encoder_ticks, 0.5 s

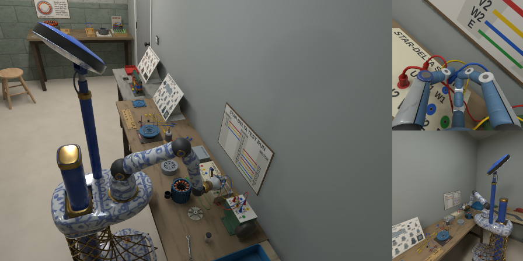R joints 20 53 0 112 -45 -62 99, 668 -55 122, 89 34 -29, 36 -93 3, 4, tips 0 -14 146, 5 5 141, -6 7 142. Torso joints 585. Base. Camera -45 -969 1302, 37 72 -59, 92 -38 11
2281,2650,2054,3326,1534,1344,3174,4,0,-14,146,5,5,141,-6,7,142,585,0,0,2048

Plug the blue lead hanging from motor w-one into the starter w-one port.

2284,2664,2054,3321,1536,1334,3163,13,0,9,132,-14,-9,125,14,-8,125,585,0,0,2048
